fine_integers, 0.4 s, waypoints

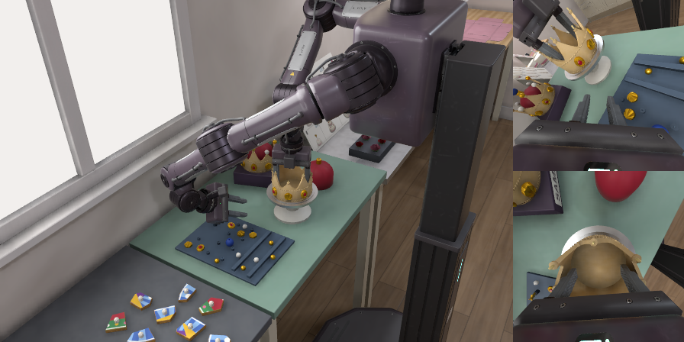R 351 8 119, 1 0 -100, -94 -35 -1, 81. L 435 159 86, -33 -77 -55, -43 64 -64, 31. Base. Camera -296 1084 966, 49 -68 -54, -83 -56 -5
35104,816,11942,-25729,17943,-81,8064,43480,15914,8609,3590,-23663,11009,3073,0,0,0

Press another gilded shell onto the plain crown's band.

35117,801,11951,-25729,17942,-80,8223,46334,20361,7498,-4156,-27810,10276,3073,6,-1,-2
